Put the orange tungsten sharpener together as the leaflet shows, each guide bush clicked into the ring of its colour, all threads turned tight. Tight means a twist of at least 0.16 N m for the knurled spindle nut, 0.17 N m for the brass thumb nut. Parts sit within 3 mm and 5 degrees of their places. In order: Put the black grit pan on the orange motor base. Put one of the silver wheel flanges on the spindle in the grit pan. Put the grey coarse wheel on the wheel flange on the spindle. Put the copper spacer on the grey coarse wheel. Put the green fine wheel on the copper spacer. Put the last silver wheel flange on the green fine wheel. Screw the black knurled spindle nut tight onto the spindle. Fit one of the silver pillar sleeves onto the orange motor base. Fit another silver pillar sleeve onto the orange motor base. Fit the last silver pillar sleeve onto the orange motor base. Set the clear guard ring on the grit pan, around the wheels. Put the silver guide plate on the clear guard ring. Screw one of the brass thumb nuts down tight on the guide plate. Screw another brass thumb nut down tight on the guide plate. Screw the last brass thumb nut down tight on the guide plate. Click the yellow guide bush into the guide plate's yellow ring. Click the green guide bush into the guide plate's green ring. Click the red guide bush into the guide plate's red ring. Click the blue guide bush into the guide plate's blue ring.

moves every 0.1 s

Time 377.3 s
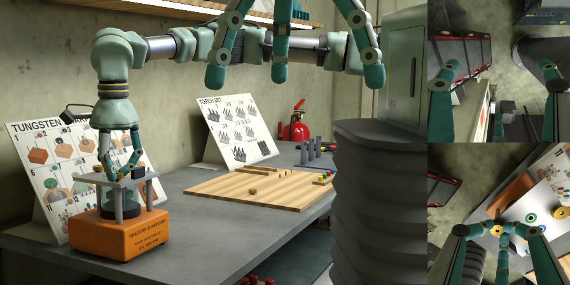C509 R451555492500600501535500594016t500482646i510510645m494515644e508490533 L519504372500600500501500600142t500582647i571459647m429459647e579446334

R503500499499575500500t502514493
R503500498499574500500t502514493i491493494m501478494
R502500497499574500500t502514493i493493495
R502500497500573500500t502514493
R501500497500574501500t502514493
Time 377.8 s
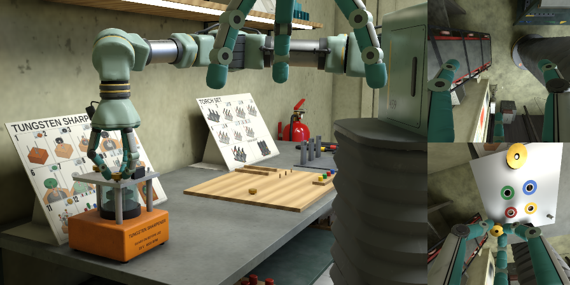C509 R452556492500600500598500517016t500482646i508511644m491514644e508494535 L519504372500600500501500600142t500582647i571459647m429459647e579445334

R500500497500574500500t502514493
R500500498500574500500t502514493
R500501497500574500500t502515493i487501495m505478493
R500501497500574501500t502514493i485510496m506477492
R500502498500575501500t502514493m506476492
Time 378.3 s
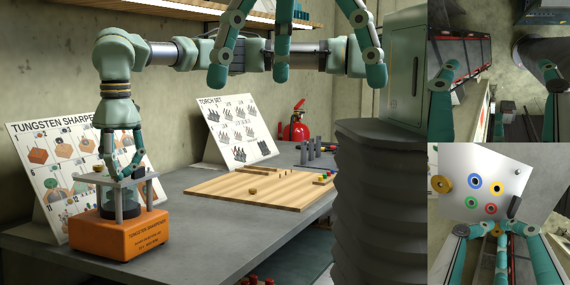C509 R452555492501600500566500425016t500483646i511506644m489514645e508497534 L519504372500600500501500600142t500582647i571459647m429459647e578445334

R499501498500574501500t502513493
R498501499500574501500t502513494
R498501500500574501500t502513493e499515496
R498501502500562501500t502515493i496496498
R499501503500540501500t501515492i500494499m506480492
